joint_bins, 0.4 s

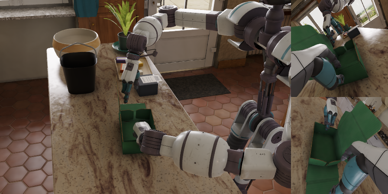R joints 82 59 -80 113 79 -58 4, 612 -188 129, -4 -8 -100, 64 76 -9, 68, tips 21 -3 153, 21 118 155, 9 54 93. L joints 69 50 -74 92 123 -52 -68, 650 113 62, 2 -34 -94, -5 94 -34, 2, tips 23 -45 150, 28 -79 154, 9 -56 79. Torso joints 568. Base. Camera 947 1042 938, -27 -79 -55, -95 30 3

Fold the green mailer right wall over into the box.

126 142 126 144 104 112 194 147 128 128 128 128 128 128 128 128 128 153 126 122 138 118 116 155 46 126 135 129 123 124 129 128 128 135 129 128 128 128
